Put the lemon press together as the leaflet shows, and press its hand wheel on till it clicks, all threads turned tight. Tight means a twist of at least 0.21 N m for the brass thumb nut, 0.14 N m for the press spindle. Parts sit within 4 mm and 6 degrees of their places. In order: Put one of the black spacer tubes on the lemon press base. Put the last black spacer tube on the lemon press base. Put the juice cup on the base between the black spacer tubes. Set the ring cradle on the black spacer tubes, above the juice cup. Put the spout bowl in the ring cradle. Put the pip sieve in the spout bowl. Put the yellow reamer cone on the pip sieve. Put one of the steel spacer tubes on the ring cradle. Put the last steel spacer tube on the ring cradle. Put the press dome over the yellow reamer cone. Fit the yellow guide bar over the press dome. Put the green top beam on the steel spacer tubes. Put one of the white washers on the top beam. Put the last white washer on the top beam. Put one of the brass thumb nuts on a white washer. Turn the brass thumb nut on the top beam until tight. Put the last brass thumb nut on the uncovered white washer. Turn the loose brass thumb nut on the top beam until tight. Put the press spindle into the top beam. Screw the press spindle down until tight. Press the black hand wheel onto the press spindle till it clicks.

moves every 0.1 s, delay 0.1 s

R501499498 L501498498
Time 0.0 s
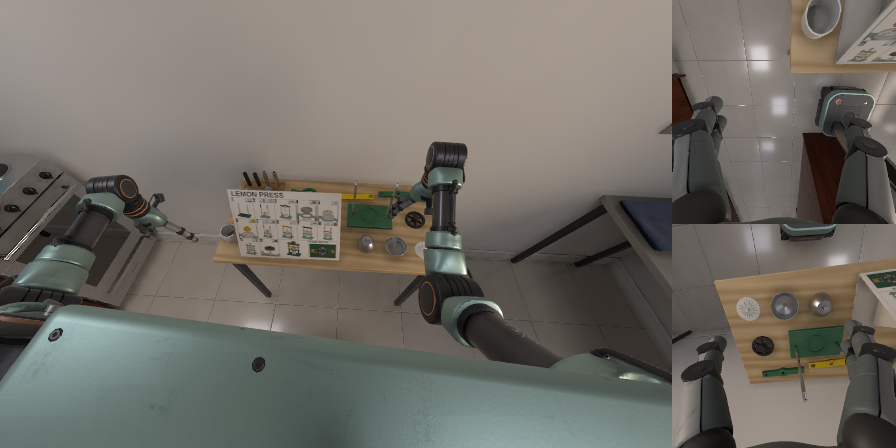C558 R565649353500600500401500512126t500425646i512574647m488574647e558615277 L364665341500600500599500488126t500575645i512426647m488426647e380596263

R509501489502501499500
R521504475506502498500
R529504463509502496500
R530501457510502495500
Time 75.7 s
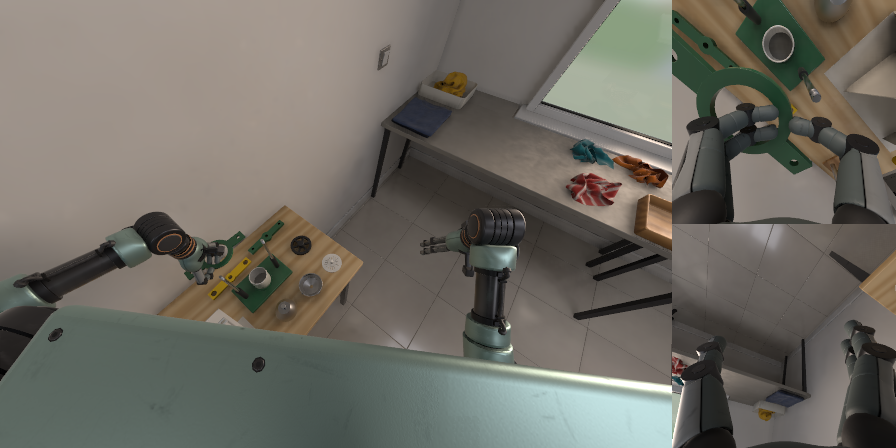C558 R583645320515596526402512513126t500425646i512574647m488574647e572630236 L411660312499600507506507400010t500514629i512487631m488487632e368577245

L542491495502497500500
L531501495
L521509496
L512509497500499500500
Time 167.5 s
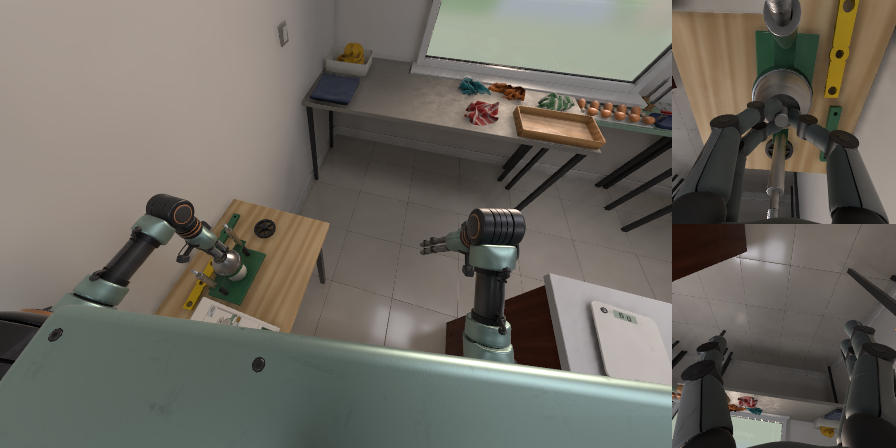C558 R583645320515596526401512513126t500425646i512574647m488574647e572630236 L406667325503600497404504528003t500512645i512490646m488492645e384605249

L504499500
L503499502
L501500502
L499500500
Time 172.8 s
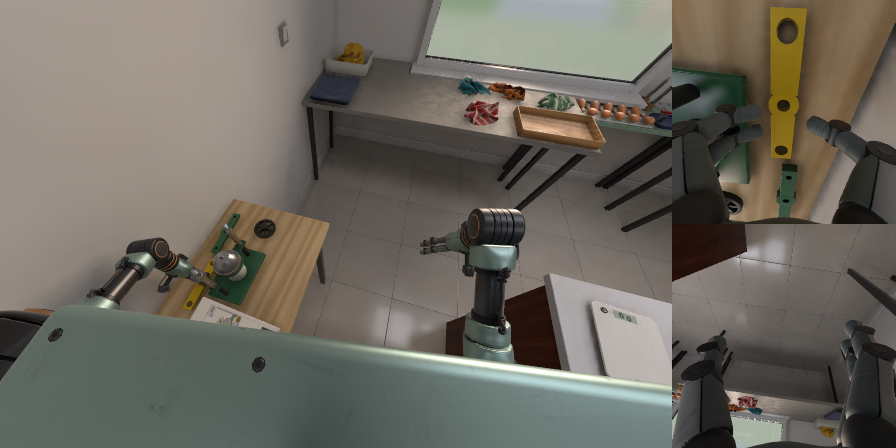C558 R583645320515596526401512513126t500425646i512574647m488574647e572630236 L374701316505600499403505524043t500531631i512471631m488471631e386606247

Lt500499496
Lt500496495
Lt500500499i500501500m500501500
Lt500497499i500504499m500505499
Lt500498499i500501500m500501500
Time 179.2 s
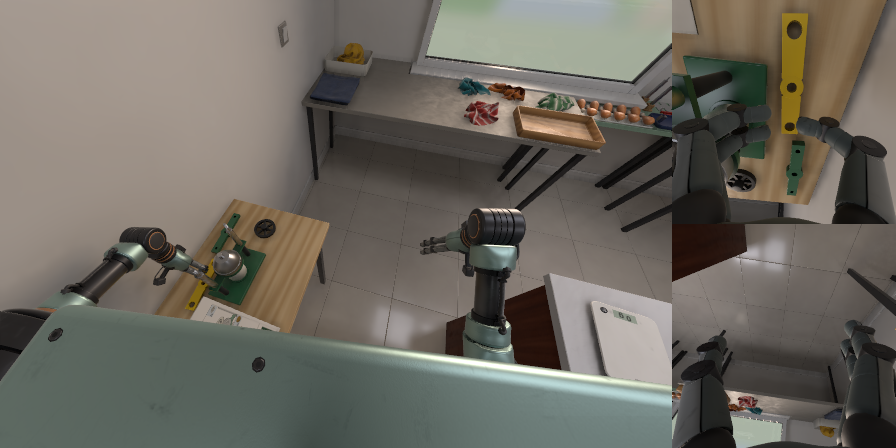C558 R583645320515595526401512513126t500425646i512574647m488574647e572630237 L380686318504600499403504525023t500520629i512480630m488480630e379598245

Lt500497500i500505500m500505500
Lt500497500i500505500m500505500
Lt500497500i500505500m500505500
Lt500497500i500505500m500505500
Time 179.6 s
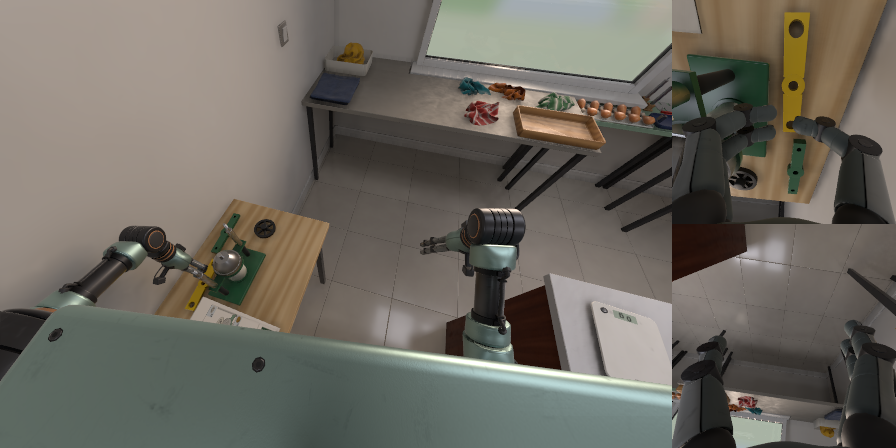C558 R583645320515596526402512513126t500425646i512574647m488574647e572630236 L380687317504600499403505524015t500517630i512486631m488485630e378597244

Lt500496500i500505500m500505500
Lt500496500i500505500m500505500
Lt500496500i500505500m500505500
Lt500496500i500505500m500505500
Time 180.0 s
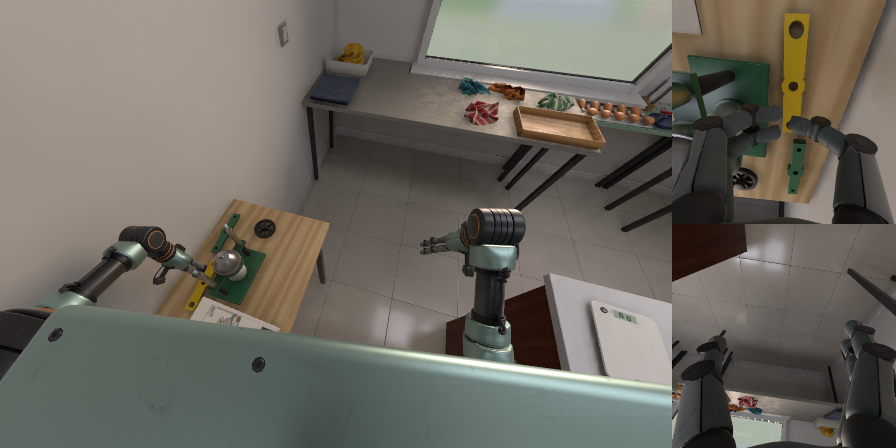C558 R583645320515596526401512513126t500425646i512574647m488574647e572630236 L380686317504600499403505525005t500513630i512491631m488491631e378597245

L498495498t500496500i500504500m500505500
R501499499 L495491496t500495500
L493494494500501501500t500495500m500502500
L491500494t500492494i500507496m500506496
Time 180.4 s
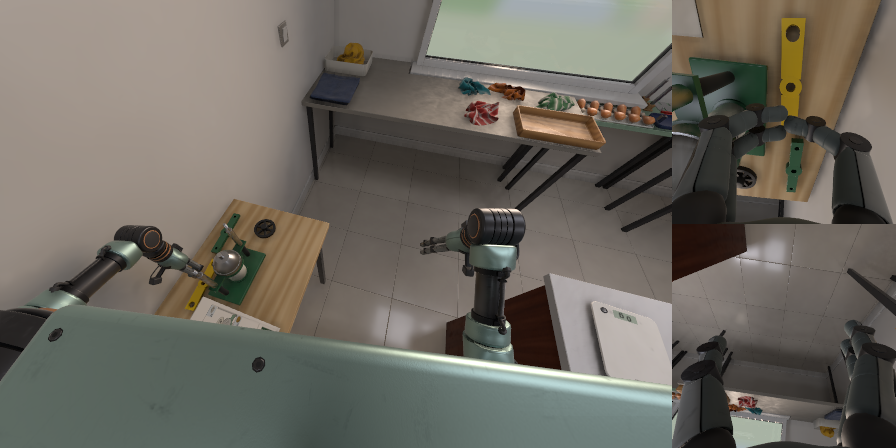C558 R583645320515596526401512513126t500425646i512574647m488574647e572630236 L378685317504600499403504525000t500508630i512495631m488496631e376595244

L493501495501501501500t500485488i500513491m500513491
Lt500484486i500514490m500514490
Lt500488491i500510493m500510494
Lt500495497i500504498m500504498
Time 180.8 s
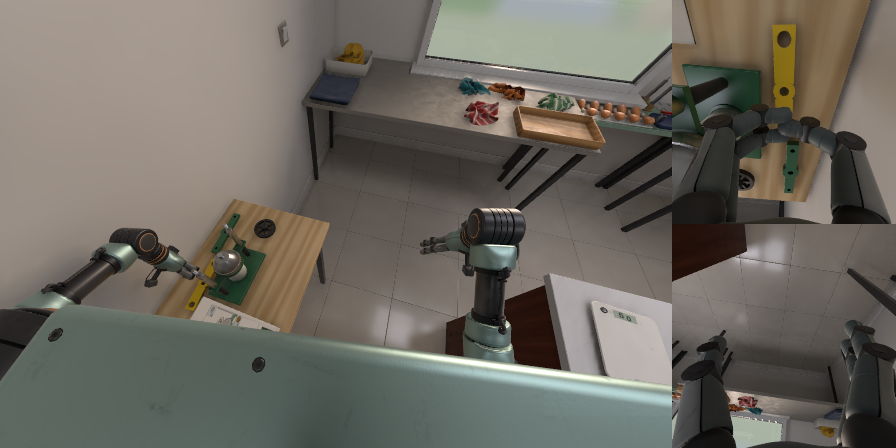C558 R583645320515596526401512513126t500425646i512574647m488574647e572630236 L376685315503600500403503526000t500503626i512499628m488499628e375592244

Lt500499499i500501499m500501499
Lt500501500i500499500m500500501
Lt500506505i500493506m500493506
Lt500527518i500470519m500470519
Lt500551522i500448521m500447521
Lt500561513i500438512m500438512
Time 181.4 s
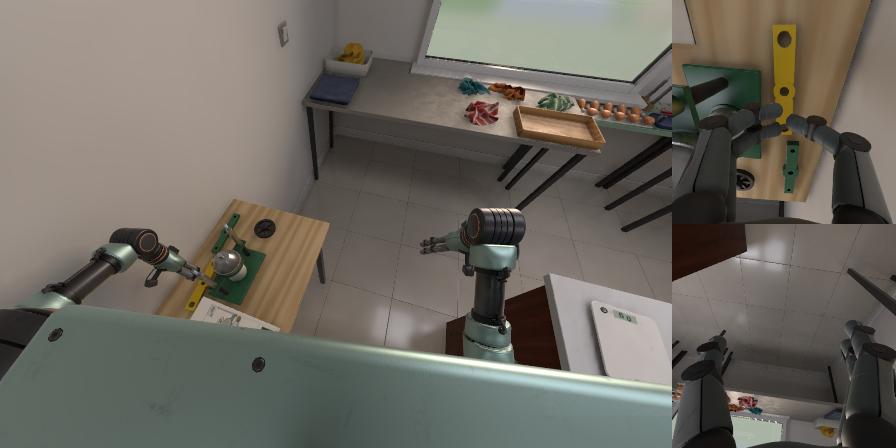C558 R583645320515596526402512513126t500425646i512574647m488574647e572630236 L376685315503600500403503526018t500518639i512483642m488483642e375592244

Lt500545502i500455501m500458502
Lt500524497i500475496m500477496
Lt500511496i500489496m500489496
Lt500505498i500495498
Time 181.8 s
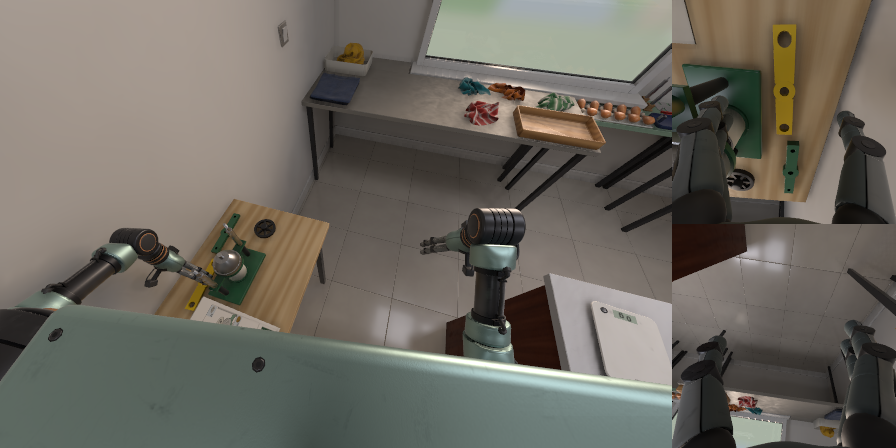C558 R583645320515596526401512513126t500425646i512574647m488574647e572630236 L376685315503600500403503526125t500572647i512429648m488431649e375593244

L501501499t500498499i500502499m500501499
L500510499500501501500t500488500i500512500m500511500
L500520498500502502500t500488500
L501523498500502502500t500489499i500510499m500510499
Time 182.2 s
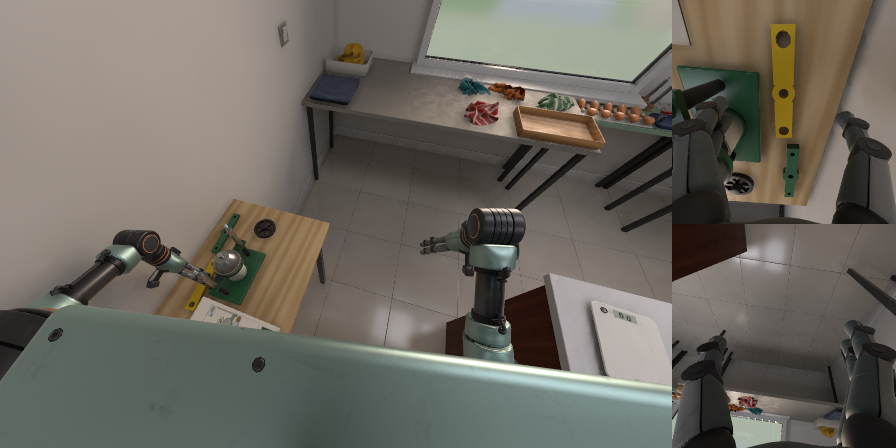C558 R583645320515596526401512513126t500425646i512574647m488574647e572630237 L376689315502600499404502527116t500567646i512434647m488434647e377595244

L502522498501502502500t500493499i500510499m500510499
L502513498t500494500i500510500m500510500
Lt500495500i500512500m500511500
Lt500494500i500512500m500512500
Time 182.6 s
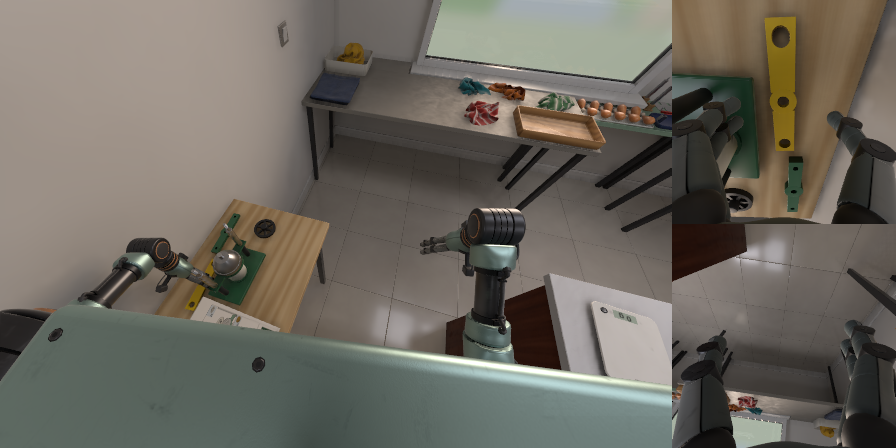C558 R583645320515596526401512513126t500425646i512574647m488574647e572630236 L376696315500600500404500529094t500557646i512446647m488446647e383603243

Lt500493500i500511500m500511500
Lt500492500i500512500m500512500
Lt500492500i500512500m500512500
Lt500491500i500512500m500512500
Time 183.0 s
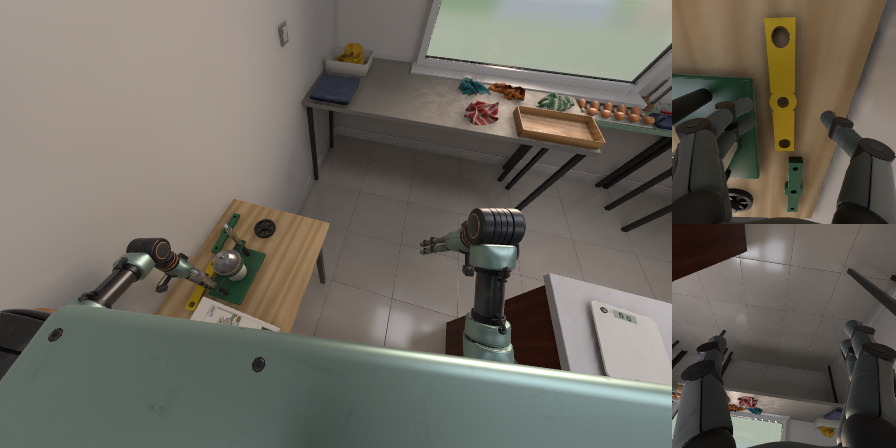C558 R583645320515596526401512513126t500425646i512574647m488574647e572630236 L376696315500600500404500529072t500549646i512460647m488460647e383603243

Lt500491500i500512500m500512500
Lt500491500i500512500m500512500
Lt500489500i500512500m500513500
Lt500488500i500513500m500513500
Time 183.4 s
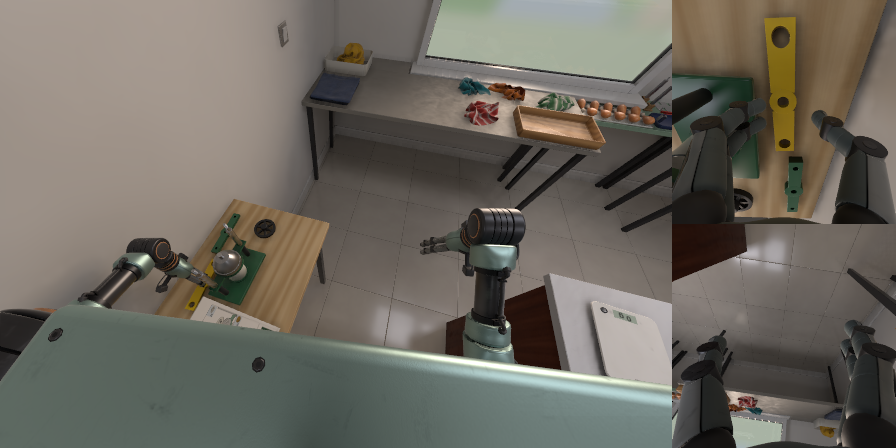C558 R583645320515596526401512513126t500425646i512574647m488574647e572630236 L376696315500600500404500529048t500539646i512474647m488474647e383603243

Lt500488500i500513500m500513500
Lt500488500i500506500m500506500
Lt500488500i500506500m500506500
Lt500488500
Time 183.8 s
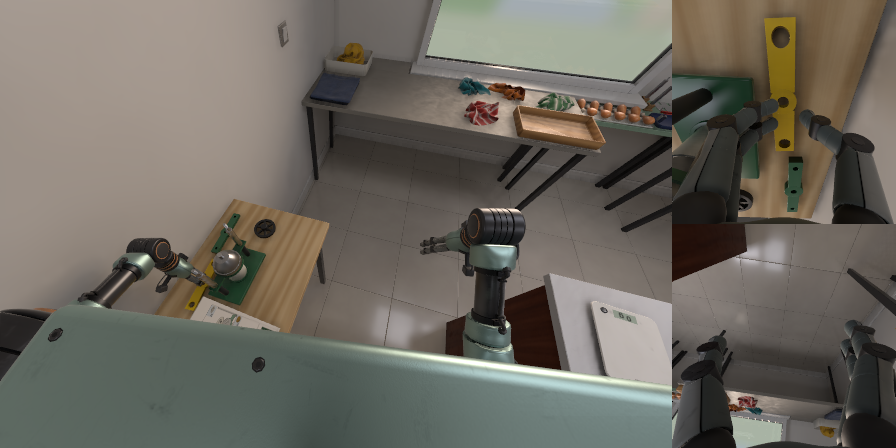C558 R583645320515596526401512513126t500425646i512574647m488574647e572630236 L376696315500600500404500529021t500524646i512486647m488486647e383603243

Lt500498499i500504499m500504499
L501502500t500488494i500511495m500511495
L500510500t500495500i500501500m500500499
L500517499t500489497i500507498m500506498
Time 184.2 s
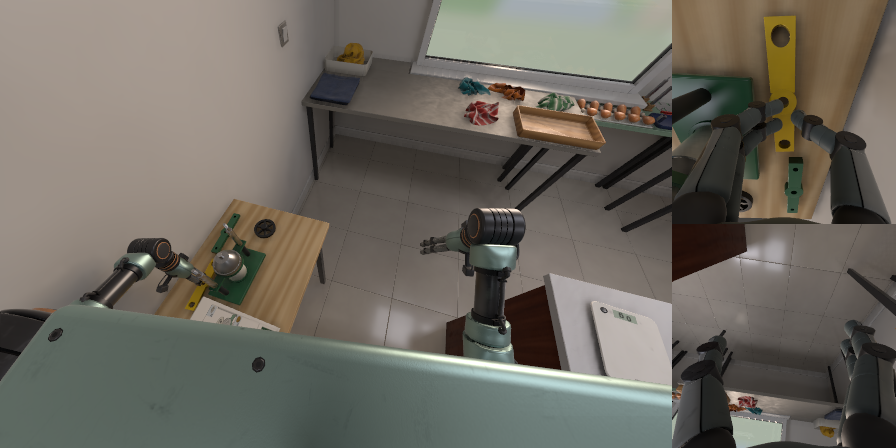C558 R583645320515596526401512513126t500425646i512574647m488574647e572630237 L376698315500600500404500529003t500513643i512493645m488494645e383604244

L501519499t500484493i500511495m500511495
L501515500t500502502i500496501m500496502
L501507500500500501500t500506504
hold
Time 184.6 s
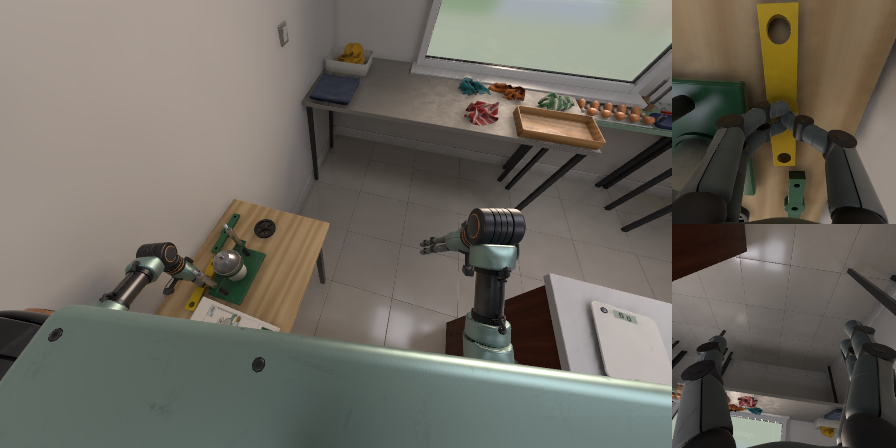C558 R583645320515596526401512513126t500425646i512574647m488574647e572630236 L376705315500600500404500529000t500507643i512495644m488495645e388609246

hold
Lt500504501i500497501m500496501
Lt500504501
Lm500496501
L500501499t500504502i500498501
hold
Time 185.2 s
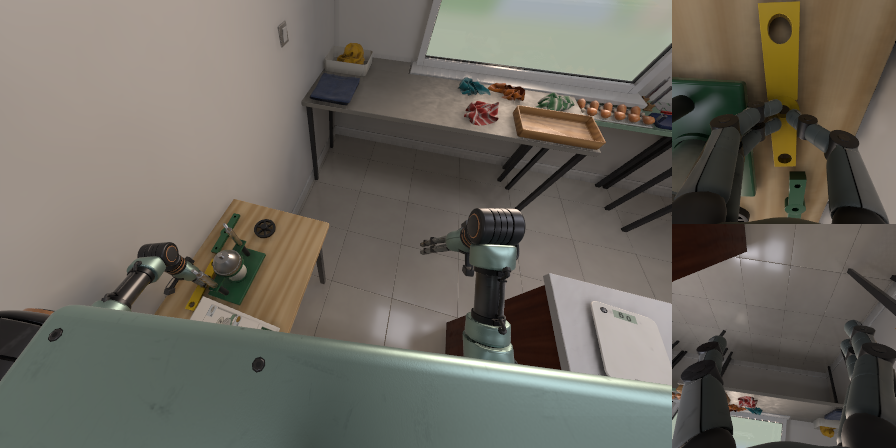C558 R583645320515596526401512513126t500425646i512574647m488574647e572630237 L376705315500600500404500529005t500511645i512490646m488490646e389609246

hold
Li500498501
L498501499m500498502
L495501500t500504502
L491501501
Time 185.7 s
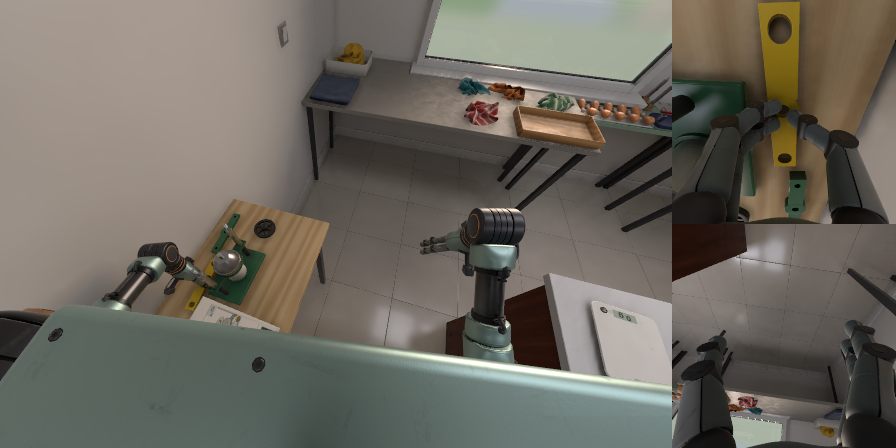C558 R583645320515596526401512513126t500425646i512574647m488574647e572630237 L376705316500600500404500529006t500512645i512489647m488488647e389609247

L490501501
L490501501i500501500
L490501501t500501500m500501499
L489501501
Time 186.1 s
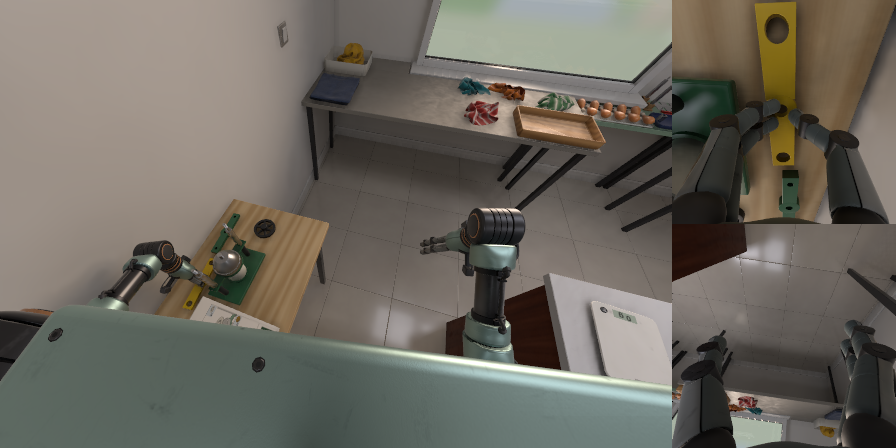C558 R583645320514596526401511513126t500425646i512574647m488574647e572630237 L372704317500600500404500529010t500514647i512488647m488487648e388609248

L490501502t500498499m500502500
L492500501m500502500
Lt500497499
L499501499
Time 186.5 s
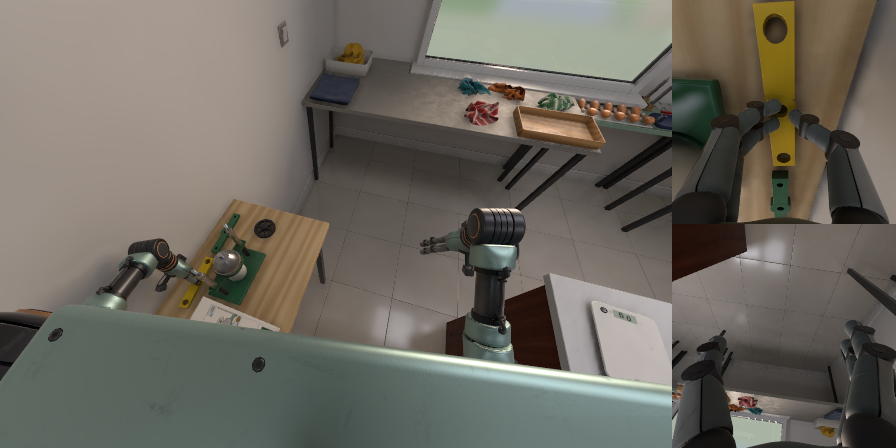C558 R583645320515596526401512513126t500425646i512574647m488574647e572630237 L368705318500600500404500529008t500514646i512489647m488488647e388608251

hold
Li500500499
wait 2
L500487499500492500500
L500475499500484500500i500500501
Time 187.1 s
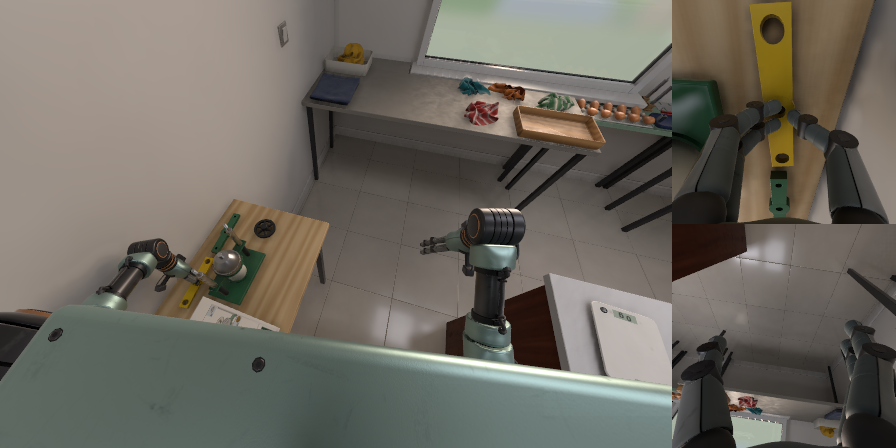C558 R583645320515596526401512513126t500425646i512574647m488574647e572630237 L368705318500600500404500529006t500512646i512489646m488490646e388608251

L500473500500477500500
L502479499500472500500
L502483500500474500500
L502488500500480500500
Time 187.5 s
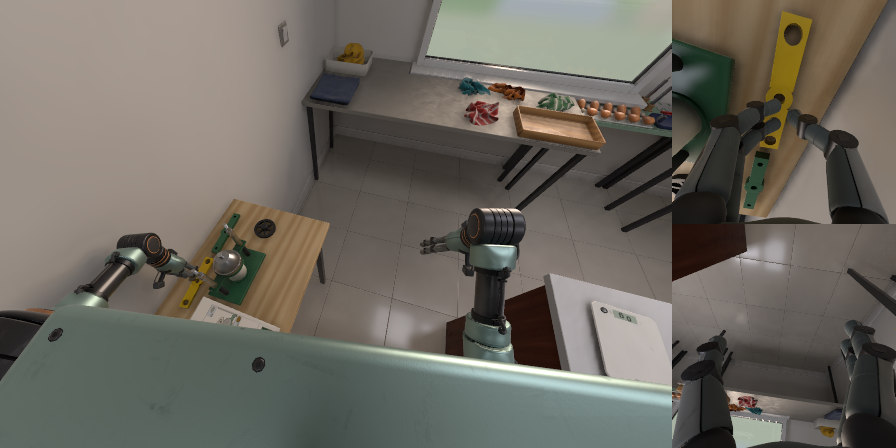C558 R583645320515595526402512513126t500425646i512574647m488574647e572630237 L368695318500600500400500497006t500512646i512489647m488489647e382602247

L501494500500489500500
hold
hold
L501498499
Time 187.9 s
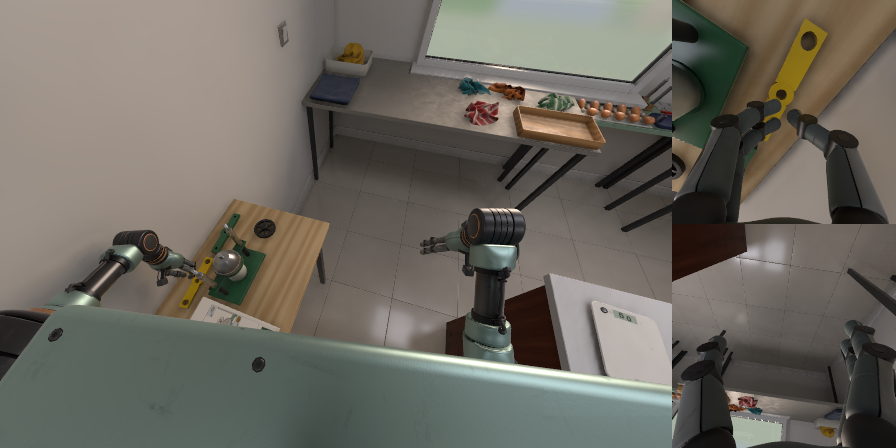C558 R583645320515596526401512513126t500425646i512574647m488574647e572630236 L369692318500600499402500478006t500512646i512489647m488489647e380600247

hold
Lt500501500m500499500
Lt500509503i500491503m500491503
Lt500530507i500471506m500470506
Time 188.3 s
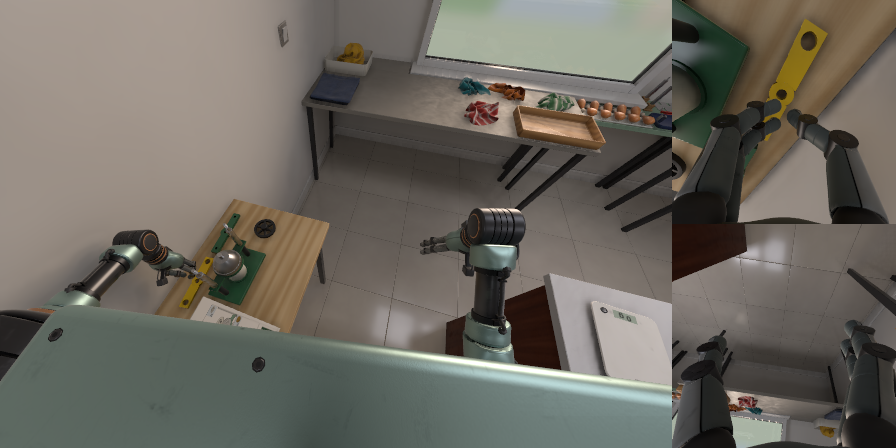C558 R583645320515596526401512513126t500425646i512574647m488574647e572630236 L369692318500600499402500478006t500512646i512489647m488489647e380600247

Lt500547504i500454503m500454503
Lt500552497i500447497m500448497
Lt500537494i500461494m500461494
Lt500521494
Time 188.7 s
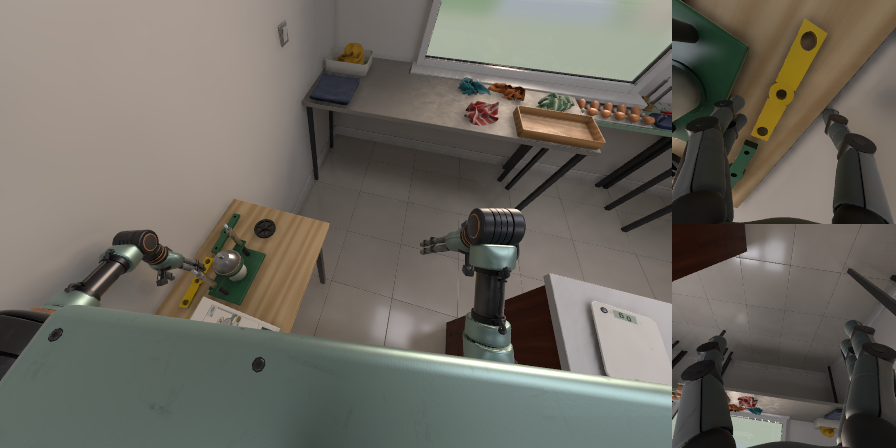C558 R583645320515596526401512513126t500425646i512574647m488574647e572630236 L369692318500600499402500478105t500562650i512440651m488440651e380600247

Lt500508497
hold
L501498499500497500500t500496499i500503499m500504499
L502495497500485500500t500488500i500512500m500512500
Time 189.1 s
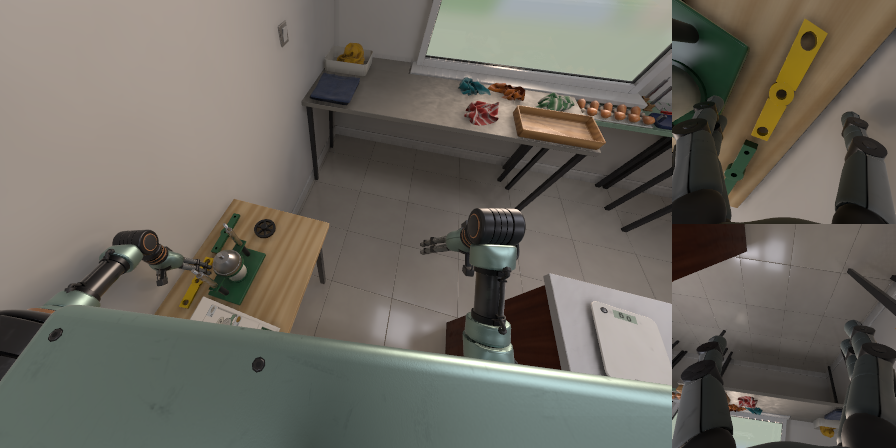C558 R583645320515596526401512513126t500425646i512574647m488574647e572630236 L369692318500600499403500478126t500575646i512426647m488426647e380600247

L503492494500472500500t500488500
L505493493501465500500t500490500i500511500m500511500
L506496492501463500500t500493499i500510499m500511499
L505499493500462500500t500495500i500510500m500511500
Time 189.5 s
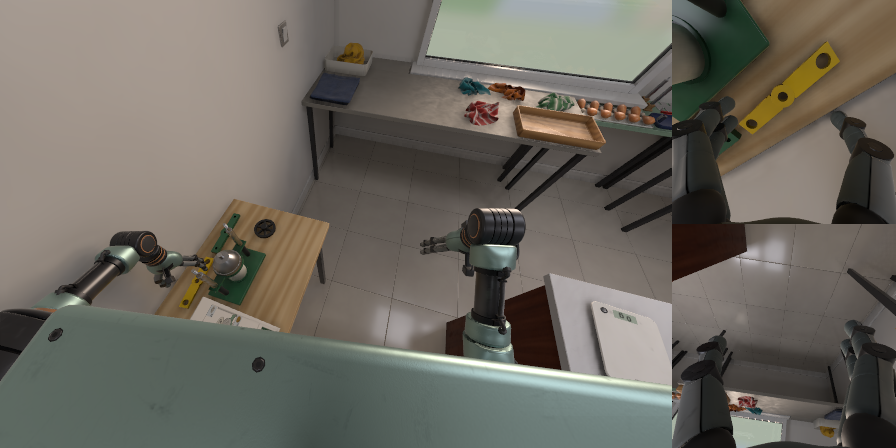C558 R583645320515596526401512513126t500425646i512574647m488574647e572630236 L370690316500600500421500439104t500561646i512440647m488440647e378597245

L505501494500463500500t500495500i500511500m500511500
L504503495500463500500t500494500i500512498m500512497
L503505497500462500500t500492499i500511495m500512494
L502505499500463499500t500492499i500512489m500513488
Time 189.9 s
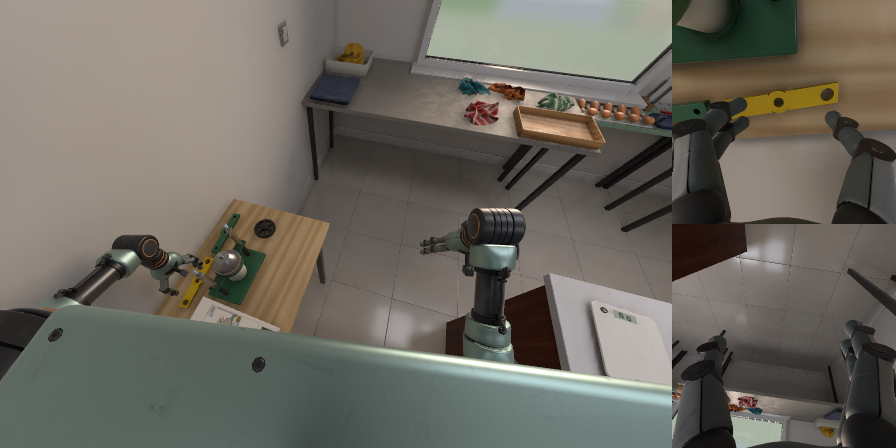C558 R583645320515596526401512513126t500425646i512574647m488574647e572630237 L371691314500600500466500406083t500555646i512454646m488455645e378597243

L502505499500462500500t500491499i500512486m500511487
L501505500500463500500t500491496i500505493m500504493
L500505501501463500500t500491493i500504494m500503495
L498505502501463500500t500490489
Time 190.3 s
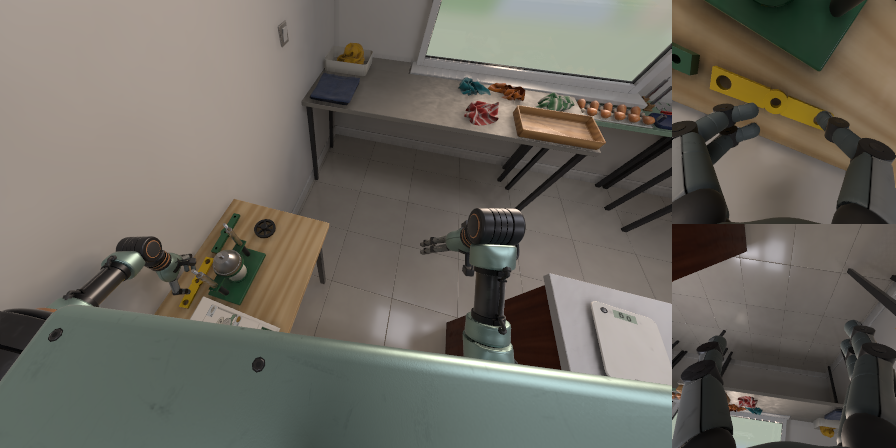C558 R583645320515596526401512513126t500425646i512574647m488574647e572630237 L372694314501600500522500402060t500543643i512467634m488467633e380599244

L498505502500462500500t500494492
L499505503500463500500t500497494
L499505503500463501500t500498496
L498506502500462501500t500497496
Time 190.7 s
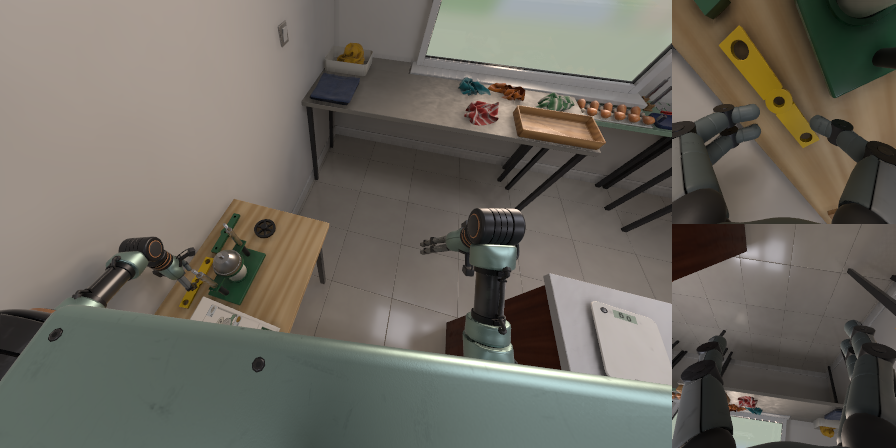C558 R583645320515596526401512513126t500425646i512574647m488574647e572630237 L371697316501600500566500425050t500535634i512469631m488469631e382602245

L498506502500464500500t500497501i500503499m500503499
L499506502500469500500t500500501i500500499m500500499
L500506501500475500500t500500499
L501504499500486500500i500499500m500499500
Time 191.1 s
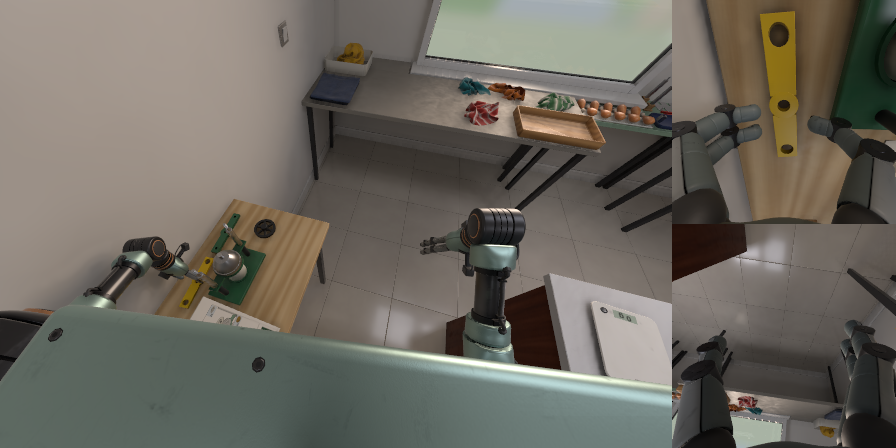C558 R583645320515596526401512513126t500425646i512574647m488574647e572630236 L370700317501600500596499473046t500533632i512470630m488470630e385605248

hold
hold
hold
hold
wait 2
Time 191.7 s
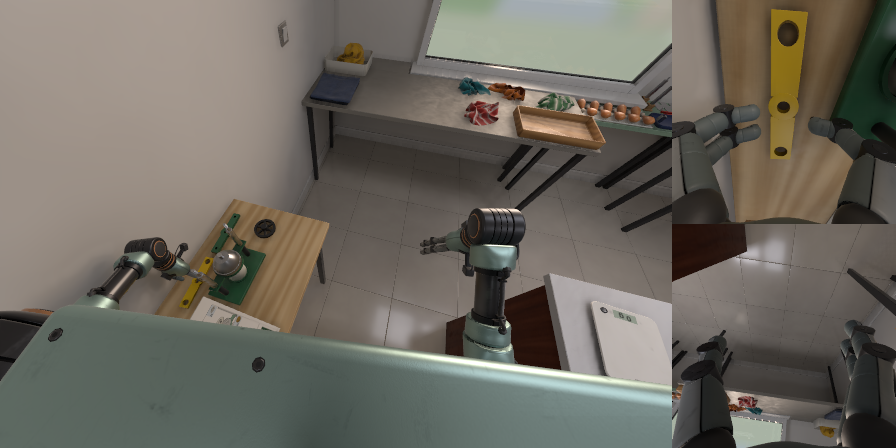C558 R583645320515596526401512513126t500425646i512574647m488574647e572630236 L370701317501600500598499481047t500533630i512469630m488469630e386606248

hold
L500511499
L500522499501501501500
L501523500
L500517500500500501500
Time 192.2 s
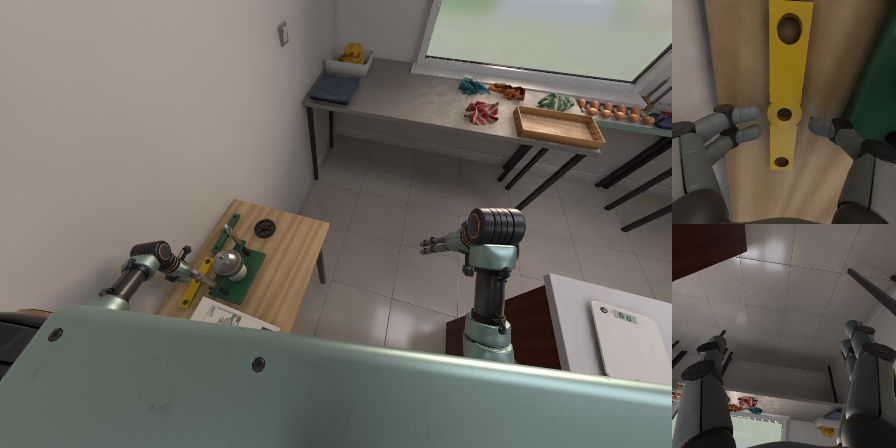C558 R583645320515596526401512513126t500425646i512574647m488574647e572630237 L370708317500600501598500481047t500533630i512469630m488469630e389609250

L500508499
hold
L501499498
hold
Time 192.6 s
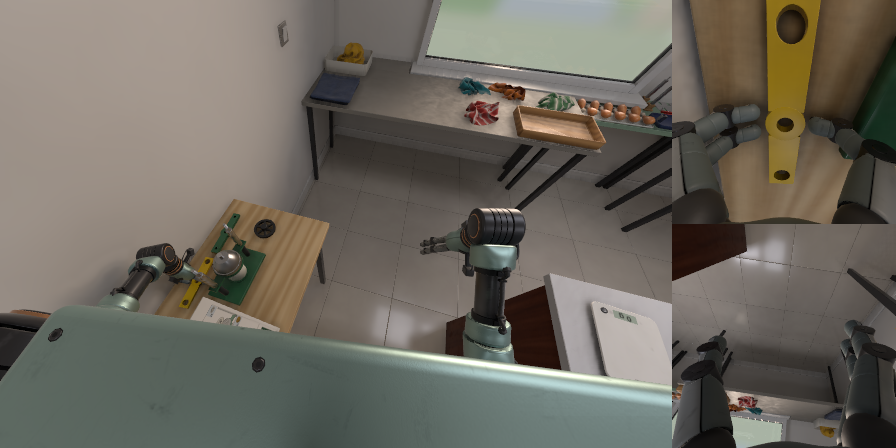C558 R583645320515596526401512513126t500425646i512574647m488574647e572630236 L369711317500600500598501481047t500533630i512469630m488469630e392612252

L501499499t500497500i500504501m500504501
Lt500496500
L501500500i500505500m500505500
L501500499500500499500t500494500i500505500m500505500
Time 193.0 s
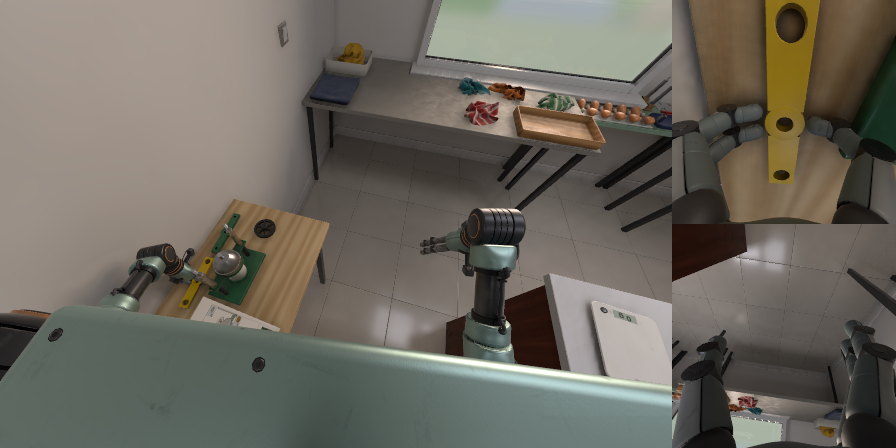C558 R583645320515596526401512513126t500425646i512574647m488574647e572630236 L370711317499600500598501481041t500530630i512472631m488472631e392612252

L501500499i500505500m500505500
Li500505500m500505500
Lt500502500i500502500m500502500
Lt500493496i500506497m500507497
Lt500484492i500513494m500513494
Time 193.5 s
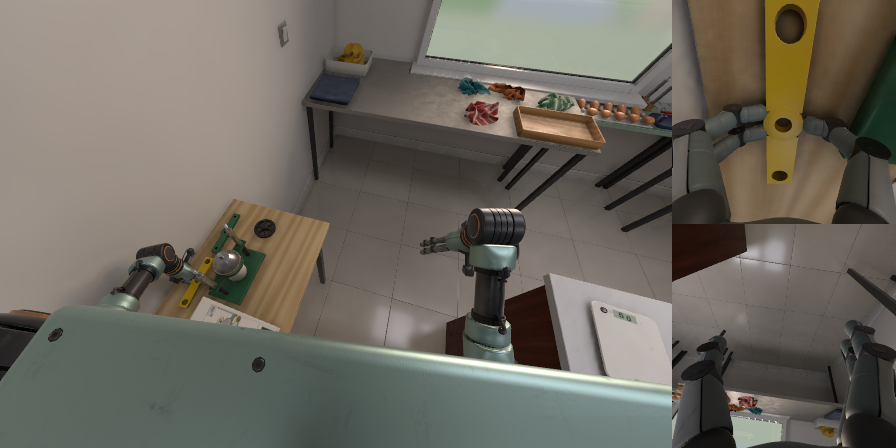C558 R583645320515596526401512513126t500425646i512574647m488574647e572630237 L370711317500600500598500481034t500527630i512476631m488476631e392612253

Lt500477487i500518491m500518491
hold
L501496499t500477488i500519492m500520491
L504481500t500477487i500519491
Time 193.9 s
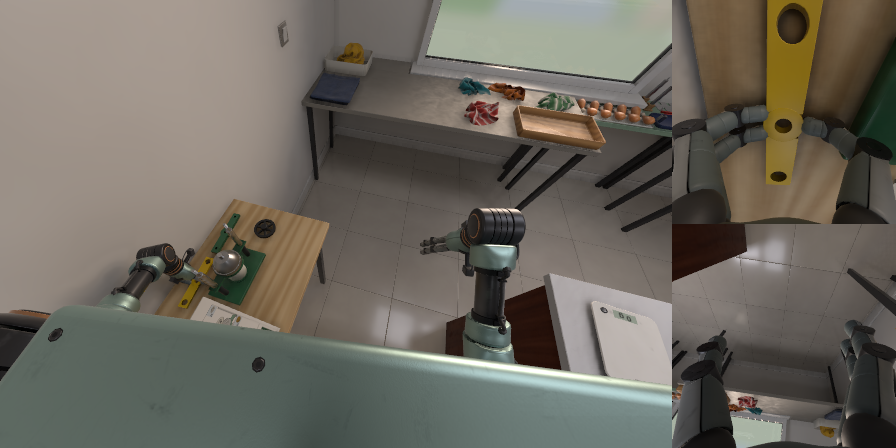C558 R583645320515596526401512513126t500425646i512574647m488574647e572630236 L370712317500600500598500481031t500525629i512478630m488477630e393612253

L509464502
L515454504
L520449505500501500500
L521448507
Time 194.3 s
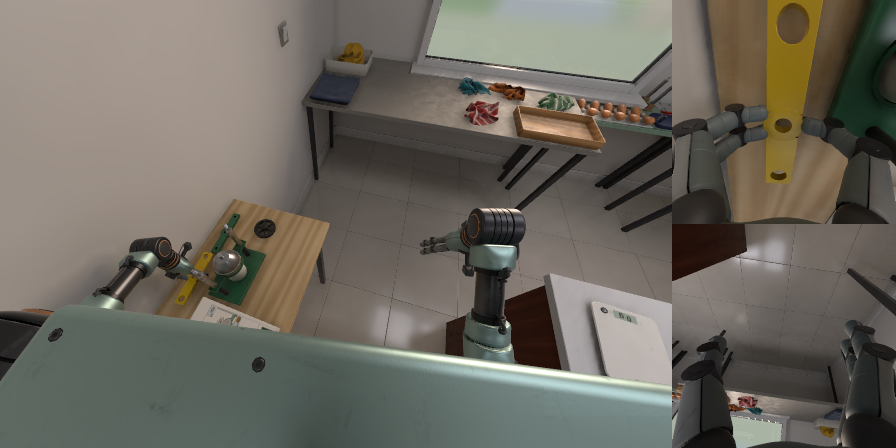C558 R583645320515596526402512513126t500425646i512574647m488574647e572630236 L373699318500600500598500481030t500525629i512478630m488477631e386606247

L519449508500502500500
L517449508500503500500
L517447509500503500500
L517448508500502499500
